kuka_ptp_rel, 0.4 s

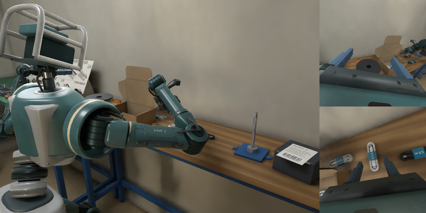R joints 71 39 -52 116 -127 101 63, 517 -164 80, 59 3 -81, -5 -100 -7, 59. L joints -16 53 80 134 -70 69 -9, 313 371 271, 89 -46 -7, -46 -88 -10, 110. Torso joints 250. Base. Camera -324 -794 463, 72 62 -32, 64 -77 -3

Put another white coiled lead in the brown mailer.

R: PTP_REL {A1 -0.64, A2 0.16, A3 -0.36, A4 -0.68, A5 -0.71, A6 -0.93, A7 -0.36}
